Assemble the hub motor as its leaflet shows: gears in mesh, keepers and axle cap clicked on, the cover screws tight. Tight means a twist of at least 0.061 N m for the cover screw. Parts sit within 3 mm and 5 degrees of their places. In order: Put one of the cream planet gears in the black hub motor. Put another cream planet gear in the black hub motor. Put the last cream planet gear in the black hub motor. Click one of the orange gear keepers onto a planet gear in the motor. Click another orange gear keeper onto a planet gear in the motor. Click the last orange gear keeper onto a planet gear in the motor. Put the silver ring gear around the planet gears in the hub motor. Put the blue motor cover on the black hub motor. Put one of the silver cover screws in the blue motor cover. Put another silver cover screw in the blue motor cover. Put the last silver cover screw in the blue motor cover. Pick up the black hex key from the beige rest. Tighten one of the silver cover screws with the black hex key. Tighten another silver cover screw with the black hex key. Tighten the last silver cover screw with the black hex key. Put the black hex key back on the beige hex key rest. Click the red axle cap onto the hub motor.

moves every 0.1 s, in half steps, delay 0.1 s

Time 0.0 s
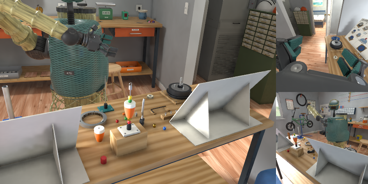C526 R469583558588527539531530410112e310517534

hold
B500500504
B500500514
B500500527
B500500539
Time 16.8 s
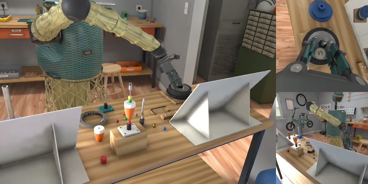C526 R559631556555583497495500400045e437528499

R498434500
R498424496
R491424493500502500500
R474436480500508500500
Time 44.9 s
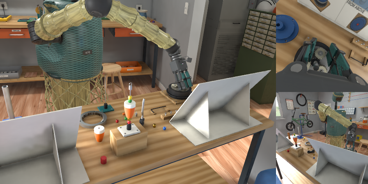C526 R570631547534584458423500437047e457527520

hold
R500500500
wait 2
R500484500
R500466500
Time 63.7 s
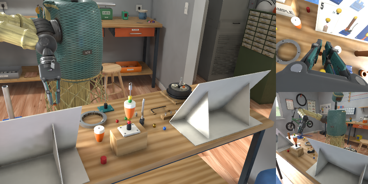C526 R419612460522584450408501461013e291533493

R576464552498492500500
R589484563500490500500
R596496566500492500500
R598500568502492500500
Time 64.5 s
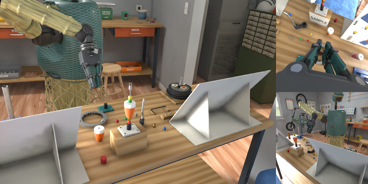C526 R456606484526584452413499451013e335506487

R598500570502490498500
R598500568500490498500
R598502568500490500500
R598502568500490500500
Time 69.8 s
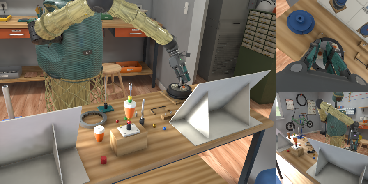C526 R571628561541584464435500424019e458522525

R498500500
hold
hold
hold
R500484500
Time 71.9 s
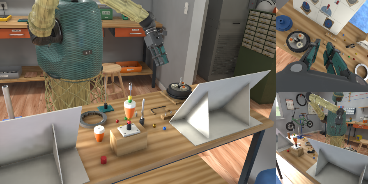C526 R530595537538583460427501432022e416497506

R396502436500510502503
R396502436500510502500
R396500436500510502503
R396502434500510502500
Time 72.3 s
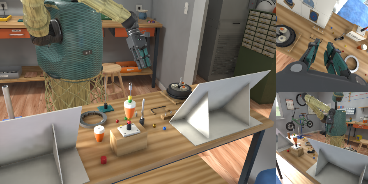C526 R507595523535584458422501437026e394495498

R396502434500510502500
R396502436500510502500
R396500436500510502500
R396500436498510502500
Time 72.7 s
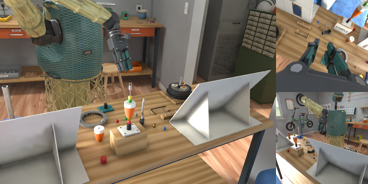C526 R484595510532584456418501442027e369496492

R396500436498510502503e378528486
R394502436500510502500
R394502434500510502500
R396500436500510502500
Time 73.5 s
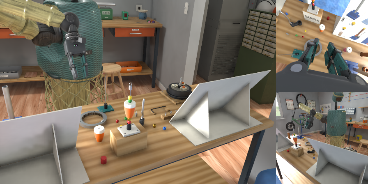C526 R440595484526584452412500453030e312513491

R403512438498510502500
R420528452498510502500
R443546465
R466562477500504502500
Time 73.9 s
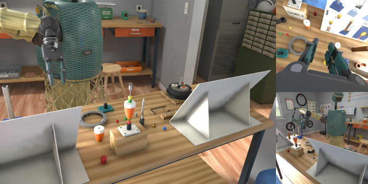C526 R418599472523584450409501459033e288532496

R481572488500504502500
R492576497
R498574500
R500574502
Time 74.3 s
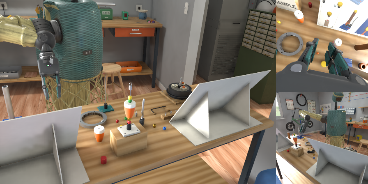C526 R414613469521584450408500461033e284541495

R502574502
R502570502
R502560500
R500544502
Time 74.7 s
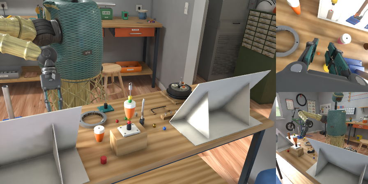C526 R414631469521584450408500461033e288544491

R500528502
R500510502
R500502502
hold
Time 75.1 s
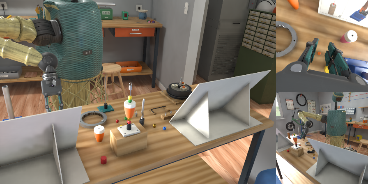C526 R414637469521584450408500461033e290545489

hold
R502512500500500500493
R500524500500500500489
R500532500
R500534502
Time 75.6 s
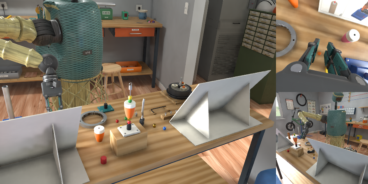C526 R414639469521584450408500461021e291546488

R500528502
R500520502
R500512500
R500508500
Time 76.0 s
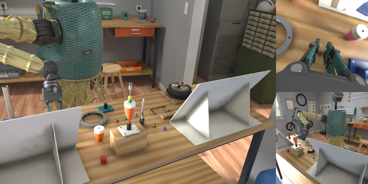C526 R414645469521584450408500461022e293547486

R502506500
hold
hold
R500502500
R500500500500500500490
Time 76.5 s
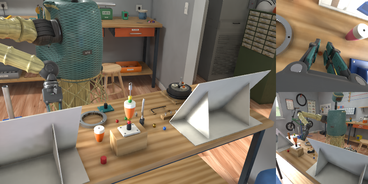C526 R414646469521584450408500461022e294547486

R502500500500500500490
R502498500500500500481
hold
hold
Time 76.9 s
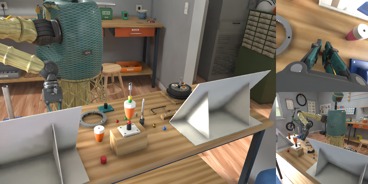C526 R414646469521584450408500461013e294547486

R500500502
hold
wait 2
R500482500
R500462500e481500512
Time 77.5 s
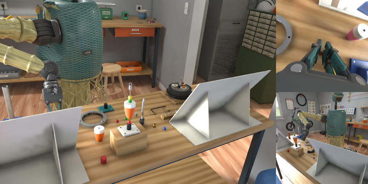C526 R414645469521584450408500461013e294547486

R500438502e475496516
R500422502e476484520
R502414500
R502412500498500500500
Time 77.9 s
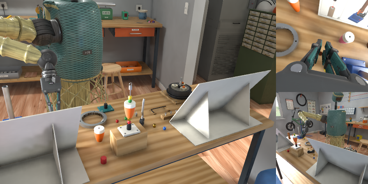C526 R414631469521584450408500461012e289546490

R500412500
R500414500
R502412500
R504412502
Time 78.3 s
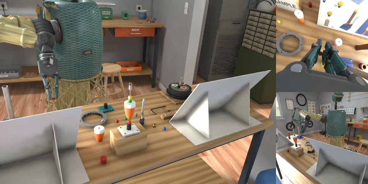C526 R414614469522584450408500461012e284541495

R515416509500498502500
R530424518500494502500
R557444533500488500500
R578464548500482500500
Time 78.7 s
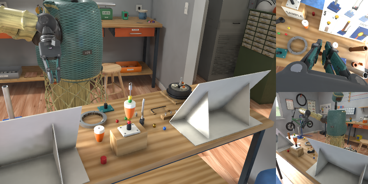C526 R419594472523584451409500458013e286533497

R593482559500478500500
R599496562500478498500e595438478
R604500564500476498500e601446478
R604502564502476498500
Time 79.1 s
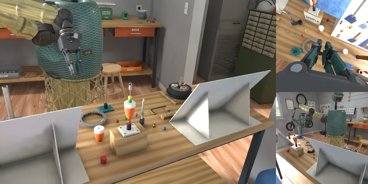C526 R439591484530584454417499444013e304516494

R604502566502476498500
R604502566502476498500
R602500564500476498500
R602502564500476500500
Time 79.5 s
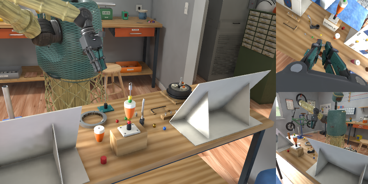C526 R462591498537584460428499431013e328504491

R602500564502476500500e606482495
R602500566502476498500e602490496
R602502564500476498500
R602502564500476498500
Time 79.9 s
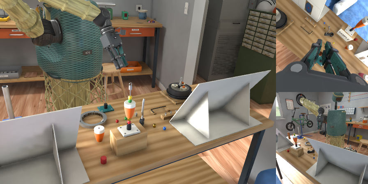C526 R482591510542584467439499421013e353498490

R604502564502476498500
R602500564502476498500
R601500562500476498500
R602500564500476498500
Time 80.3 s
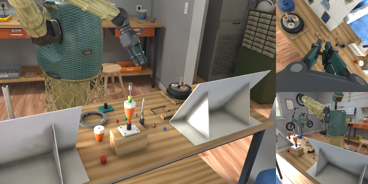C526 R508591525548584476456499410013e376496492

R602500566500476498500e595518512
R601500562500476498500
R601500562502478498500
R601502562502478498500
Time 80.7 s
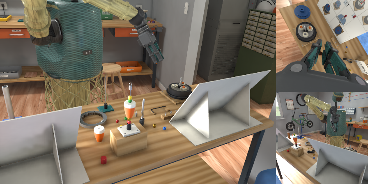C526 R530591539551584485472499404013e398499496

R599504562500478498500
R595508558500478498500
R578524548500482498500
R559542535500486496500
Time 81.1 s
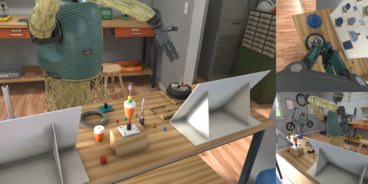C526 R549592550553585492486500401013e419505501

R538558523500490496500
R521566510500494498500
R508574503
R502574500
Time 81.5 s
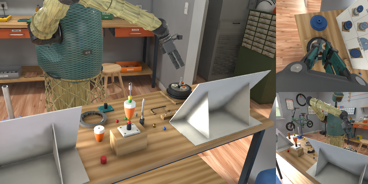C526 R559605556554584497494499400013e430513503

R500568498
R500560500
R498544500
R498526498
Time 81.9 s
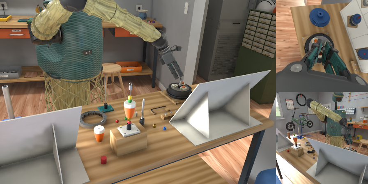C526 R559619556554584497494500400013e435519502

R500510500
hold
R500500500
hold
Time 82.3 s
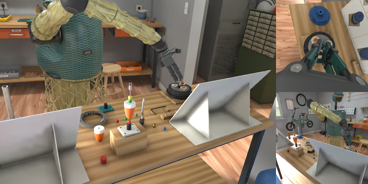C526 R559622556554584497494500400013e436521502

R498502500
R500508500
R500516502502500500500
R500518500
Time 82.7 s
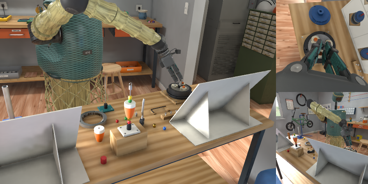C526 R559623556554584497494500400013e436521502

R500516500
R500512500
R500508500
R500508500
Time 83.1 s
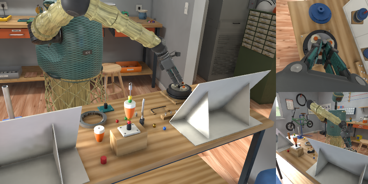C526 R559627556554584497494500400013e437524501

R500508502
R500508502
R500508500
R500510500
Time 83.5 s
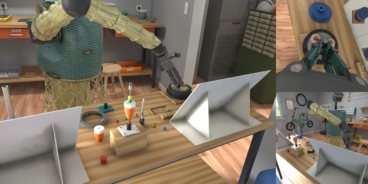C526 R559628556554584497494500400013e437524501

R500512502
hold
hold
R500508502
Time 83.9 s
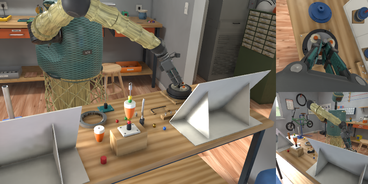C526 R559628556555584497494500400012e437524501

R500504502
R500502502
R500498502
hold
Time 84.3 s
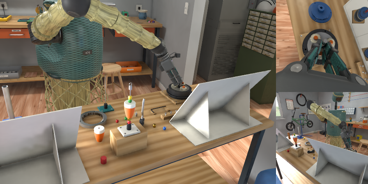C526 R559628556554584497494500400012e437524501

hold
R500500502
R500502502500500500514
R500502502500500500506
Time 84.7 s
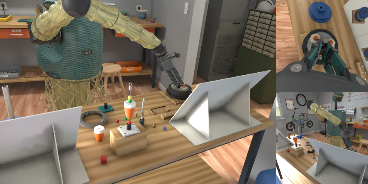C526 R559628556554584497494500400013e437524501

hold
hold
R500502498
hold
hold
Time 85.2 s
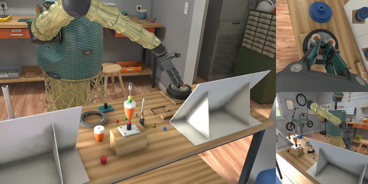C526 R559628556554584497494500400019e438524501

R500486498
R500470498
R500454500
R500444502
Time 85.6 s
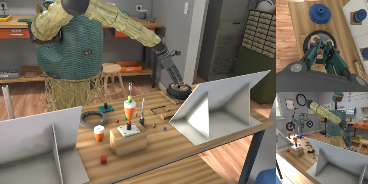C526 R559624556554584497494500400019e436523501

R500430500
R498422498
R485428489500504500500
R470442480500508500503
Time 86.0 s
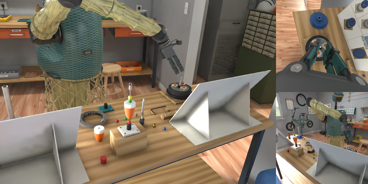C526 R558608556554584497494500400019e432516502

R445464460500512500500
R423486444500518500503
R410496433500522500500
R406500431500522502500
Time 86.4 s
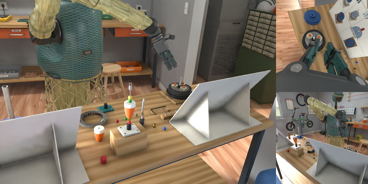C526 R545602546554584490483500402024e419508499

R406500431500522502500
R406500429500524502504
R404502430500524502500
R404502432500522502503
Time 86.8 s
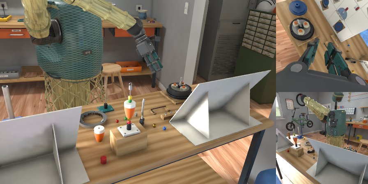C526 R523602531552584482466501406028e399503493

R404502432500522502500
R404500430500524502500
R404500430498524502500e402502482
R404500432498524500504
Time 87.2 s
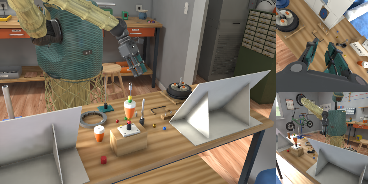C526 R502602516548584473450501413031e378501489

R404502430500524502500
R404500430500524502500
R404500430500524502503
R404502432500524502505
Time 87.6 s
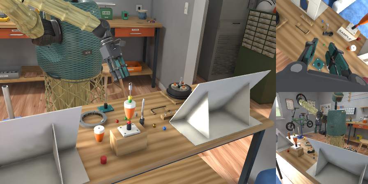C526 R480602502542584466436501423038e355504486

R404500430498524502500
R404500430498524502500
R404502430498524502500e396536503
R408506433500522502504
